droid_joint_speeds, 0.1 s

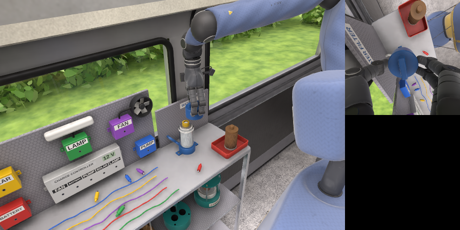R joints 155 25 -121 115 -68 52 20, 580 -86 210, -1 0 -100, -89 46 0, 64, tips 0 -43 172, 15 43 174, -15 42 174. Torso joints 355. Camera -15 420 676, 70 -47 -54, -59 -80 -7

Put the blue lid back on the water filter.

[-0.06, -0.13, 0.07, -0.07, 0.09, -0.03, -0.44, 0.68, 0.000, 0.000, 0.000, 0.000, 0.000, 0.000, 0.000, 0.000, 0.000, 0.000]
